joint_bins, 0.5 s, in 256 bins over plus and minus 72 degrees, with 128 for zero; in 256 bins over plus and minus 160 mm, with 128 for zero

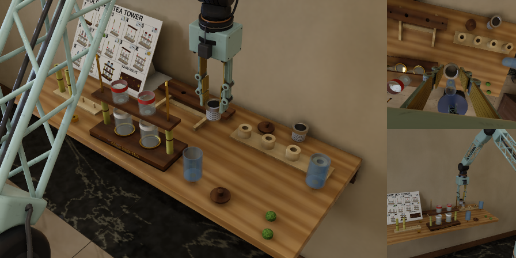R joints 2 43 100 0 36 10, 825 -36 220, 1 0 -100, -21 -98 0, 53. Torso joints 162. Base. Camera -164 -387 957, 72 30 -63, 39 -92 0

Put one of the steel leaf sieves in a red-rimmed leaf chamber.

116 125 118 128 141 140 62 128 128 128 128
